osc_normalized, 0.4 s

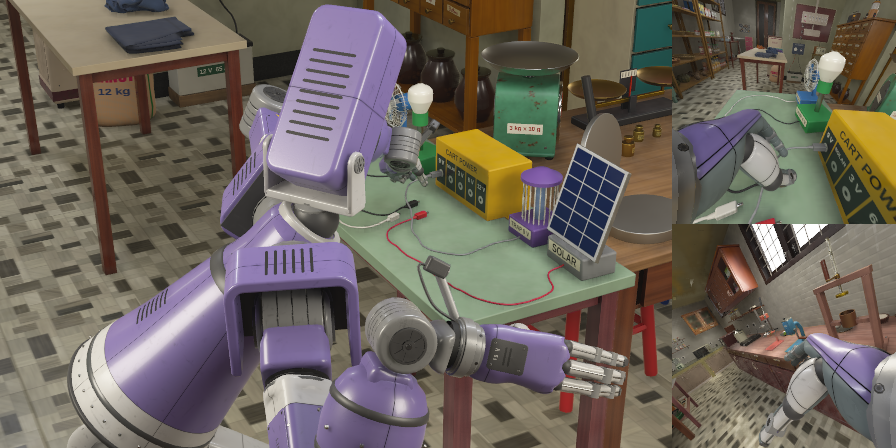R 424 -378 330, 64 60 -49, 73 -68 12, 96, tips 15 -12 123, 21 106 124, 4 106 125, -13 107 122. L 376 739 65, 51 37 -78, 58 -81 0, 11, tips 15 -28 124, 15 -66 126, 7 -43 74, -10 -40 66. Base. Camera 118 -1437 1030, 3 90 -44, 100 -5 -3

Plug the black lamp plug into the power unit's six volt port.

[0.000, 0.000, 0.000, 0.000, 0.000, 0.000, -1.00, 0.000, 0.000, 0.000, 0.000, 0.000, 0.000, 0.000, 0.000, 0.000, 0.000, 0.000, 0.000, -0.027, -0.006, -0.135, 0.000, 0.000, 0.000, 0.76, 0.000, 0.000, 0.000, 0.000, 0.000, 0.000, 0.000, 0.000, 0.000, 0.000, 0.000, 0.000, 0.000, 0.000, 0.000]
